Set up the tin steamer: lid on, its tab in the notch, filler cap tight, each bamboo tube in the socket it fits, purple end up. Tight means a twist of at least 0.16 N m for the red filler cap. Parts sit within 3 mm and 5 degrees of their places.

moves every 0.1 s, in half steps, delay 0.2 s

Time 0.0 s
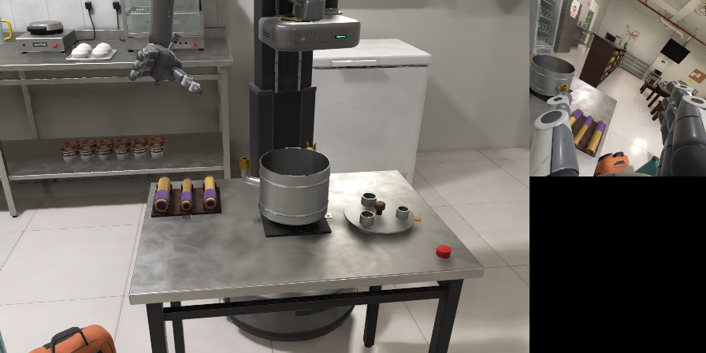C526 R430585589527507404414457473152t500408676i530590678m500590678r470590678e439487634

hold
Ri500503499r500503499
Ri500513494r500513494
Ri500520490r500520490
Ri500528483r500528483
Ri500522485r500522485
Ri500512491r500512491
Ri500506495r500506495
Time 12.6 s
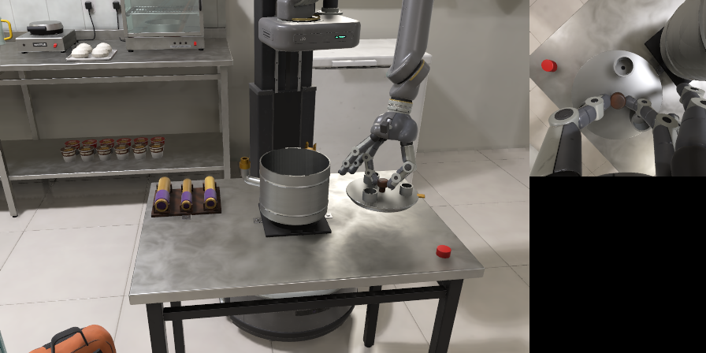C526 R577630531484596476418501558020t500477675i530602672m500521677r470600674e593478597

R475402500501486502500e455424535
R454412500500472500500e430420517
R434434499500458500500e405426494
R423456500500452500500e393440479
R429476498500456500500
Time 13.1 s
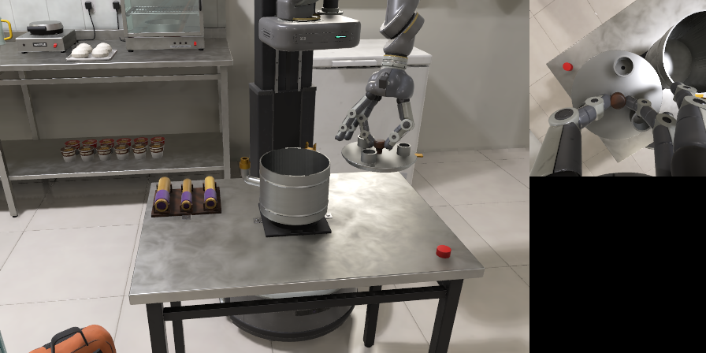C526 R568605531489596473408500540020t500477675i530595676m500521677r470595676e577456604

R440486500500462500500
R446492500502466499500
R448494499502468499500
R450496499500470500500
R452496500500472500500e424492485
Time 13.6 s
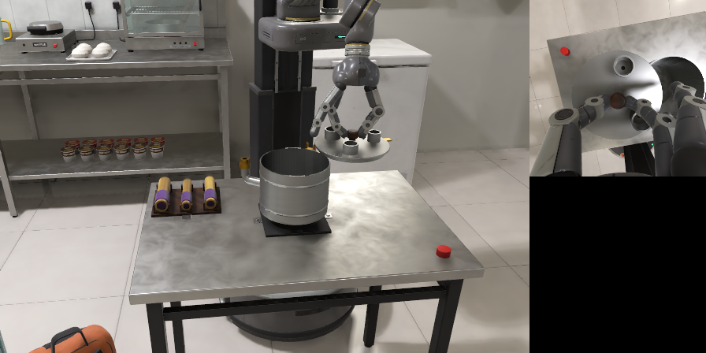C526 R551602531499596472400500503020t500477675i530595676m500521677r470595676e550448597

R454496500500472500500e423494490
R454498500500470500500e418498489
R452498498500470500500e417500493
R450498499501470498500e418502497
R448498499501468498500
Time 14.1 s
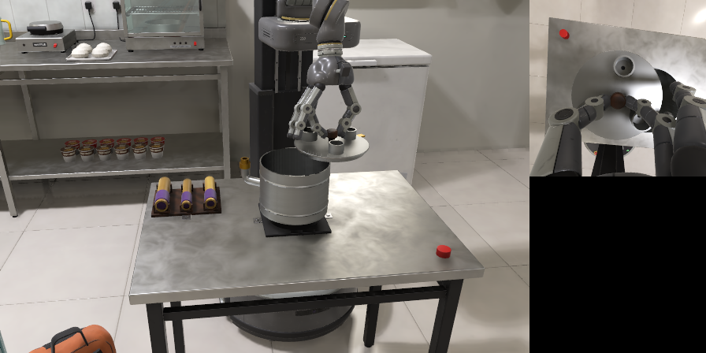C526 R538601531507596472403499475020t500477675i530595676m500521677r470595676e528446594

R444498501500464500500
R440502500500464500500
R442508499499464498500
R450514499499468498500
R469522500500480500500
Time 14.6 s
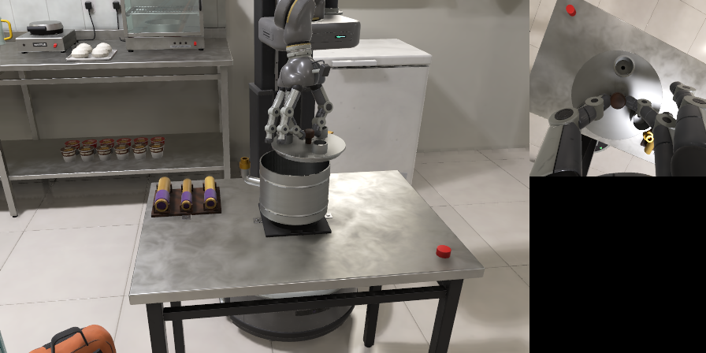C526 R523602531516596476417500444020t500477675i530595676m500521677r470595676e506449594

R487522499500490500500
R496516501
R496508501
R496502501500500500500
R498500501
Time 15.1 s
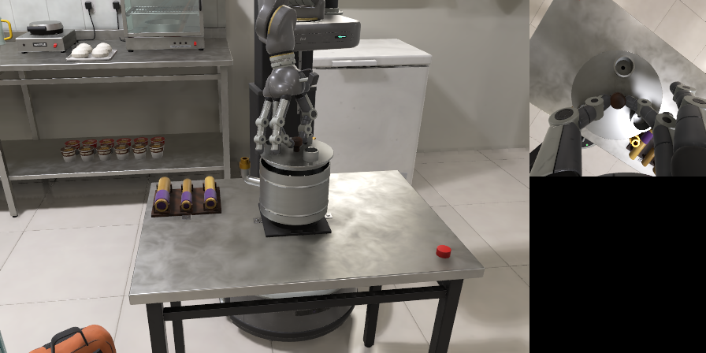C526 R518607531519596478423500436020t500477675i530595676m500521677r470595676e498453592

hold
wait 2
R500502500498498501500
R500506500
R499510502498500501500
R501510502
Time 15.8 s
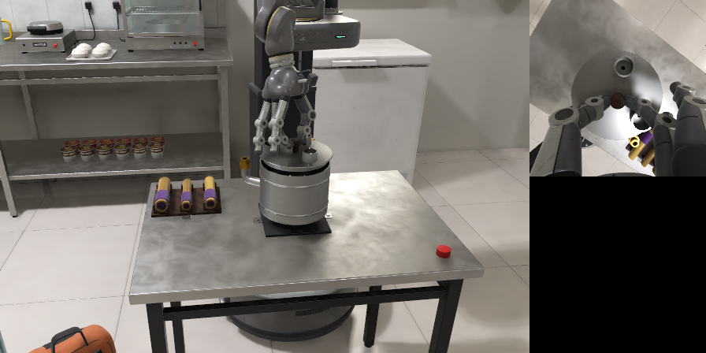C526 R518608531518596478424499435020t500477675i530595676m500521677r470595676e497454591

R501508502
R500508500
R500510500
R500510500
R500508500
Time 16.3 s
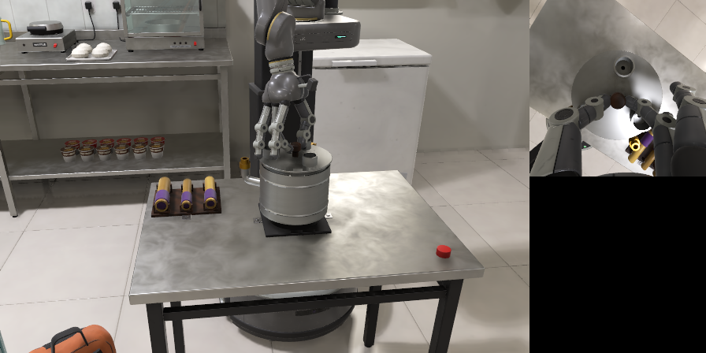C526 R518611531518596477424499435020t500477675i530595676m500521677r470595676e496456589

R500508500
R500506500
R500498500
hold
hold
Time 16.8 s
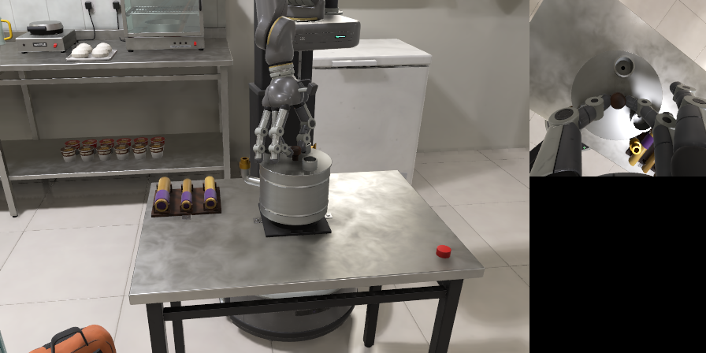C526 R518613531518596477424499435020t500477675i530595676m500521677r470595676e496457588

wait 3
R499498502t500515494m500475489
Rt500506498m500490497
Rt500499500m500501500
R498494501t500498500m500502500
R497482503t500497500m500503500
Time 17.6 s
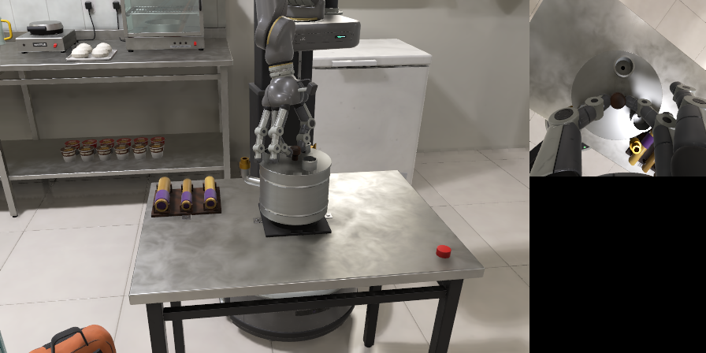C526 R518613531518596477424499435022t500476675i530595676m500521678r470595676e495457588

R499468504t500500499m500499500
R511454503499498502500t500496500i500502499m500504500r500502499
R528450497499496502500t500492500i500515492m500508500r500516492
R554472479499494504500t500492501i500522487r500520488
R576498467498494507500i500522486m500506500r500520486
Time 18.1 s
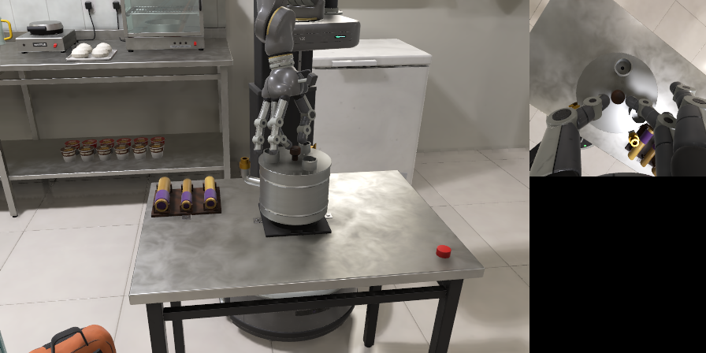C526 R519605532517596476424497435029t500473675i530596676m500525678r470596676e501450594

R587514460496494509500i500514490r500514489
R587518462496494509500t500498500i500508493r500511492
R587520460498494507500i500505496r500507495
R586522458498494507500t500499500i500504496
R589526460500492508500r500501499
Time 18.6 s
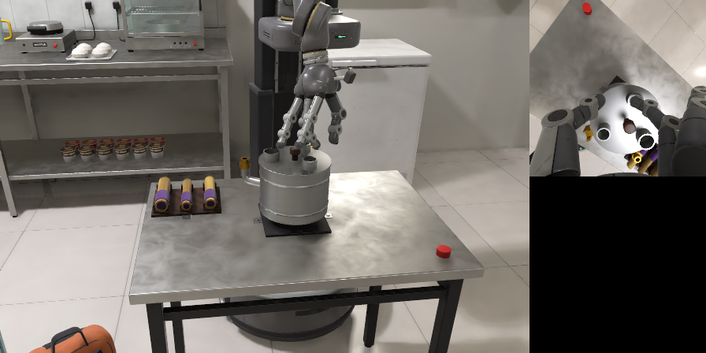C526 R540605522513596475429491430043t500466676i530621661m500532678r470623659e524453585

R589528460500492508500i500505496
R587532460502492508500
R585536461506492507500i500503497r500503498
R583538461508492506500
R583540461508492506500r500502498
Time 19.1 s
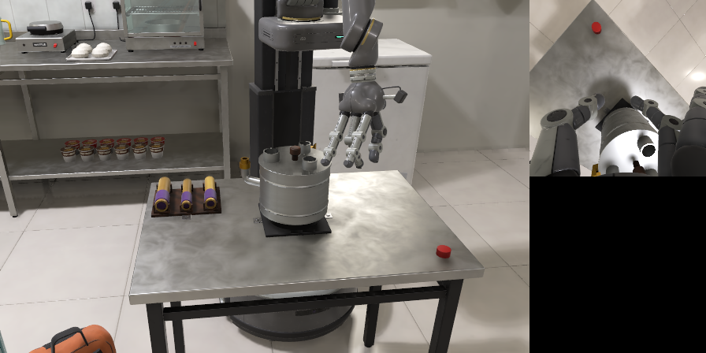C526 R564614511508597478435489425043t500466676i530625657m500532678r470622659e550465577

R581544462510494506500
R580546460510492506500
R580546460512492505500
R579548462512492505500
R571552464511492503500
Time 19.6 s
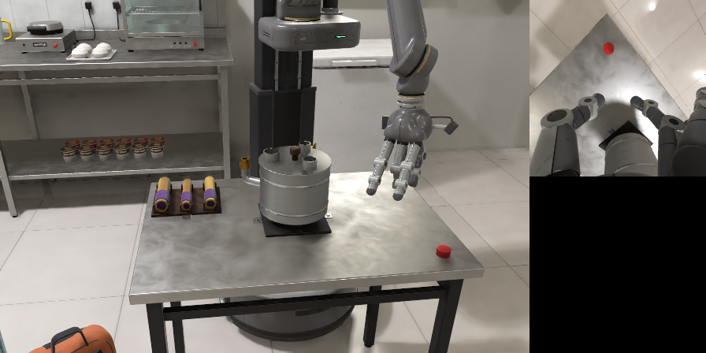C526 R587626500504599489441493420043t500466676i530625657m500532678r470625656e567486570

R566554468509494504500
R551556474507496502500
R538558481504496501500
R520548488
R507534494499498498500
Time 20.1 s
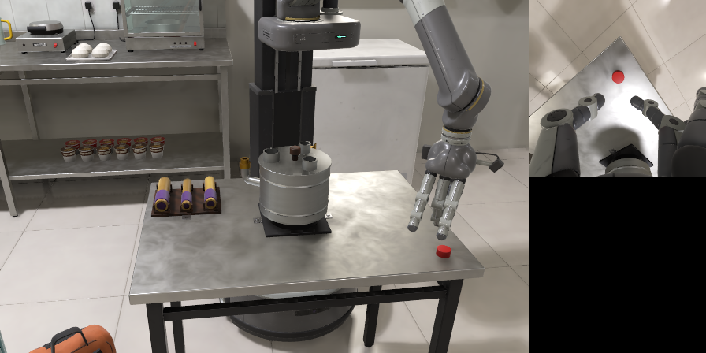C526 R604641492500600500446500416043t500466676i530625657m500532678r470625657e575516566

R501520498
R499512498
R501508498
R500506500
hold
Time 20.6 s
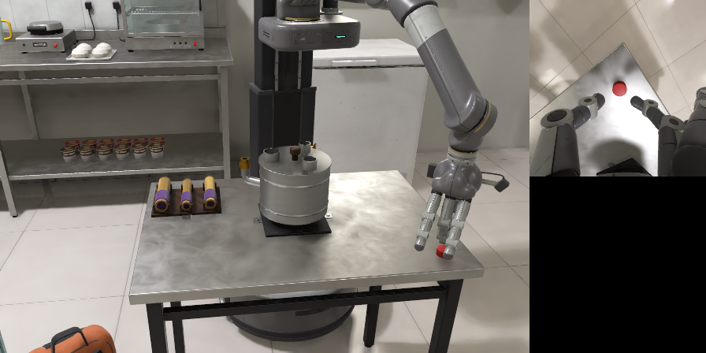C526 R606648490500600500447500415043t500466676i530625657m500532678r470625657e575523565

hold
hold
hold
R501516498
R501532496500502500500
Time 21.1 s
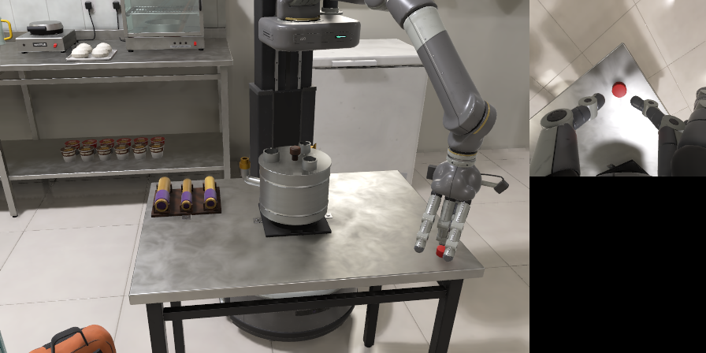C526 R606649491500600500447500415043t500466676i530625657m500532678r470625657e575523565

R499542496
R499538496t500504500m500496500
R499530498t500512500m500488500
R499518498t500502500m500499500
R500508500t500506499i500497503m500491498r500497503
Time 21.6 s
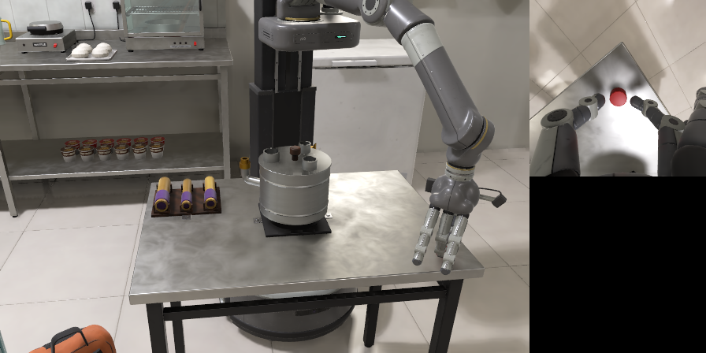C526 R606658490500600500446500416036t500469676i530625657m500528678r470625657e574534565

Rt500513495i500493506m500479492r500493506
Rt500523492i500493506m500467486r500493506
Ri500492506m500469486r500492506
R500496500t500522492i500492506m500469486r500492506
R498484501i500492506r500492506
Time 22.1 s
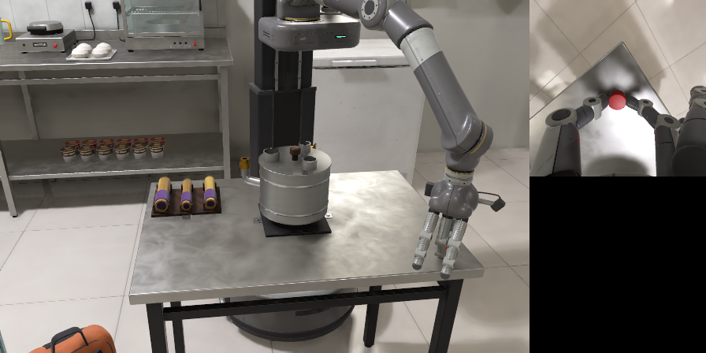C526 R606659490500600500446500416026t500474675i530618663m500523677r470618663e574535565

R498468501i500492505r500492505
R491450505i500492505r500492505
R480436510499498502500i500492505r500492505
R462430519497496503500i500492505r500492505
R441432528496496501500i500493504r500493504
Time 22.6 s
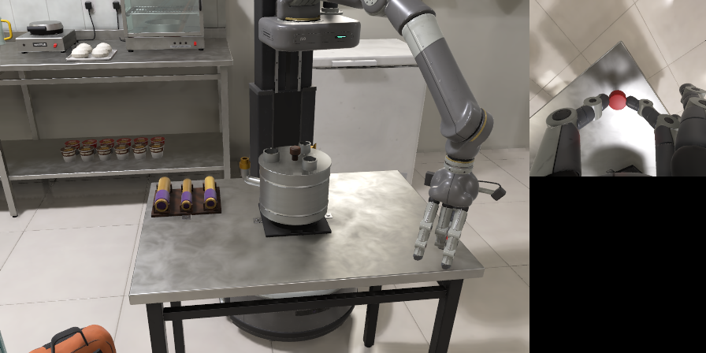C526 R604649491500600499446499416026t500474675i530605671m500523677r470606671e574521565

R426440534496494501500
R421448538497494503500
R419452538497494503500
R419452538494494502500i500498501r500498501
R417452537494494502500
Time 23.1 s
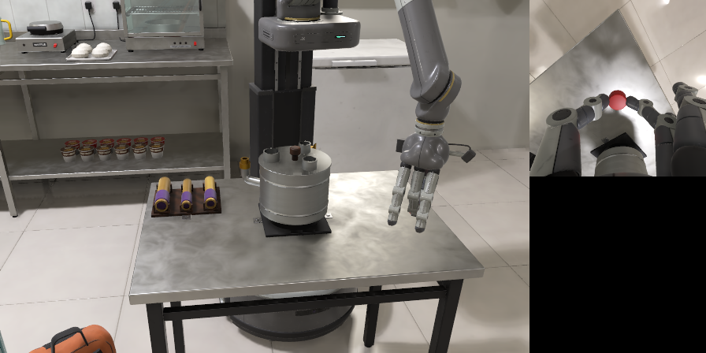C526 R585633500499600494451494413026t500474675i530599675m500523677r470599675e567491568

R417454539497494503500
R419454538497494503500
R419454538495494503500
R417452537495494503500
R417454537496494501500
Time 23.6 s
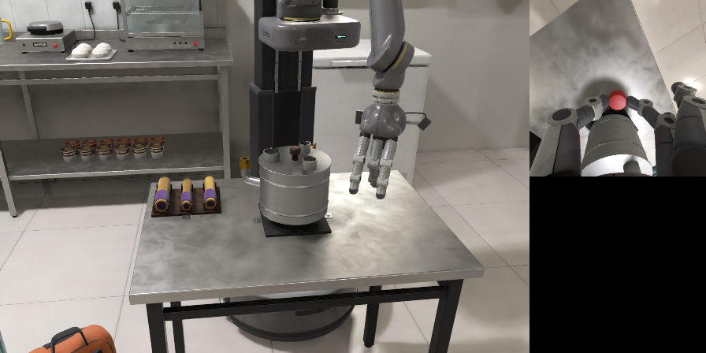C526 R562620510498599487457488411026t500474675i530597676m500523677r470597676e555470575

R419454538496494501500
R419454538497494503500
R419456538497494503500
R417460539496494501500
R413464540498494501500
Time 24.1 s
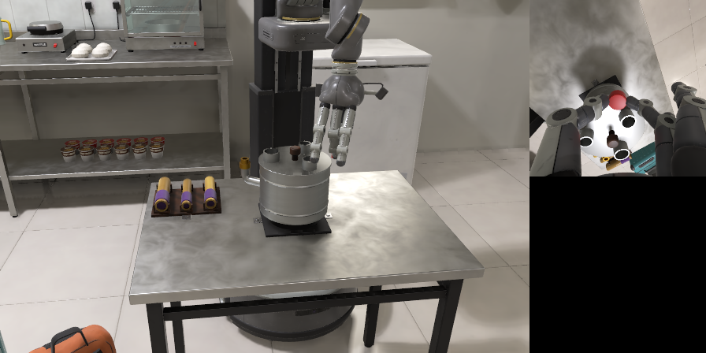C526 R540607521498598482463482409026t500474675i530597676m500523677r470597676e540454585

R411470540501494502500
R411478540502494501500
R411486540504494501500
R407498539506494500500
R409508539508492500500
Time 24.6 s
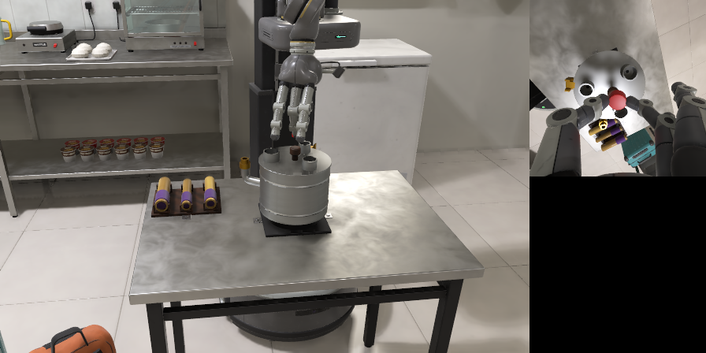C526 R515599533498598481469482407026t500474675i530597676m500523677r470597676e522446595

R411520538512494499500e430512500
R413530538515494500500e433520491
R417534537516494500500
R424536535515494500500
R439538527513496501500
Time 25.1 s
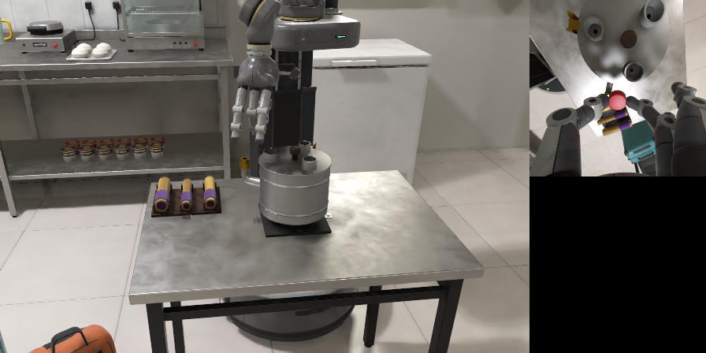C526 R491605544500600493475493403026t500474675i530597676m500523677r470597676e503449594

R460540519511498501500
R482534509506498500500
R499526502
R504516501
R504512501
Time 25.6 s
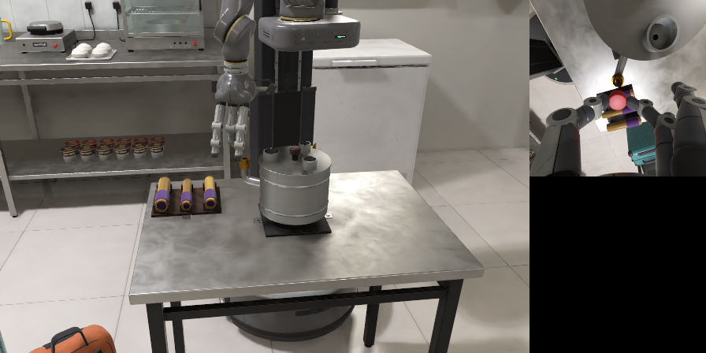C526 R482615548500600500478500402026t500474675i530597676m500523677r470597676e496457589

hold
R500502500
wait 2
R500502500
hold
R500500500
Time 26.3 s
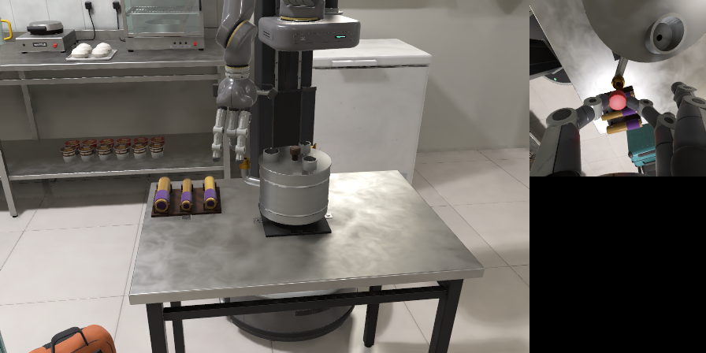C526 R482617548500600500478500403026t500474675i530597676m500523677r470597676e496458587

hold
hold
R504502499
R506506498
R508508498
R508508498
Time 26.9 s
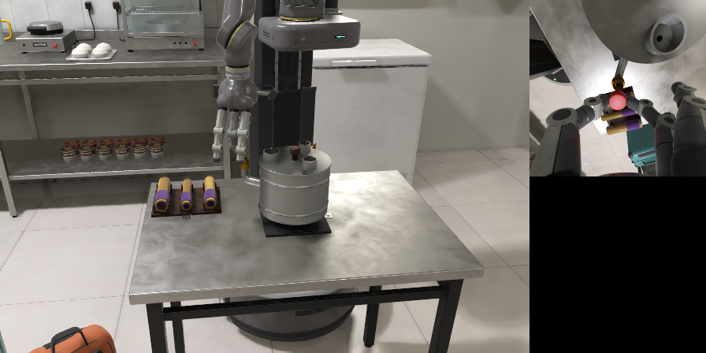C526 R483618548500600500478500403026t500474675i530597676m500523677r470597676e496458587

R508508500
R508508500
R508508498
R508508498
R506508498
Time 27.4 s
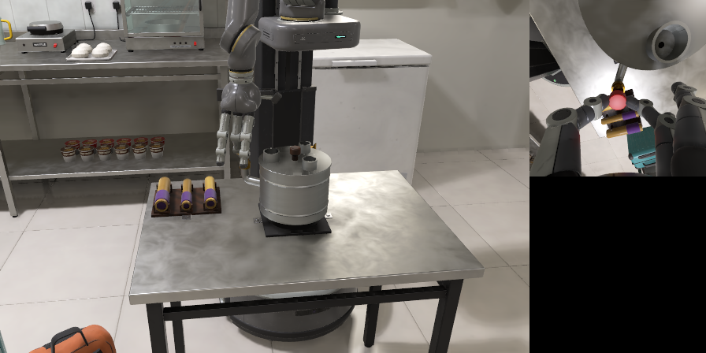C526 R485620548500600500478500403026t500474675i530597676m500523677r470597676e497460585

R506508498
R504508499
R502510499
R500510500
R500510500
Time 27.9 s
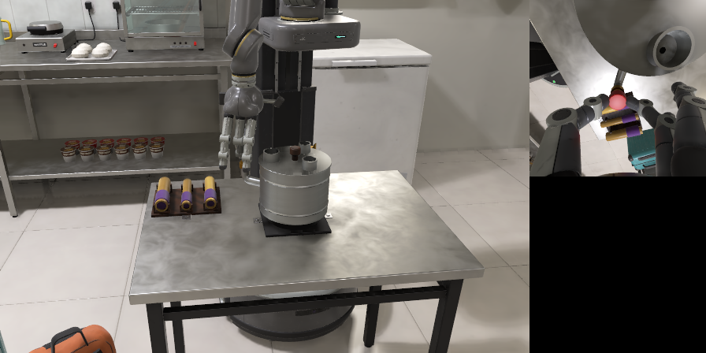C526 R486622547500600500478500403026t500474675i530597676m500523677r470597676e498462583

R500508500
hold
R500502500
hold
hold
R500500500501510502500
